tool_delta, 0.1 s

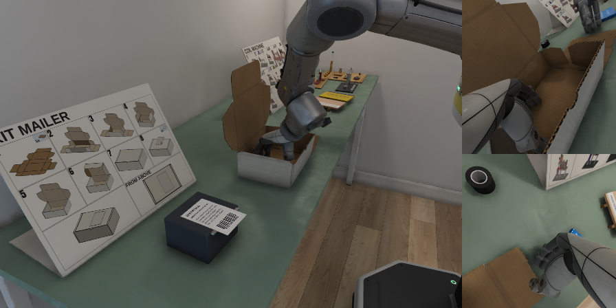R 262 466 1186, 0 73 -68, 8 68 73, 27, tips 15 29 134, 25 72 136, 6 72 135, -11 73 132. L 130 484 882, -1 100 0, 59 1 -81, 77, tips 11 -4 134, 25 -97 136, 7 -97 135, -12 -98 131. Base. Camera 1282, 0 45 89, 100 0 0

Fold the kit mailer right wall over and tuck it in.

R504502511500501499499t500501500i500500500m500501500r500500500 L500501511499501499501t500498500i499499500m500492502r500500500 B500500500
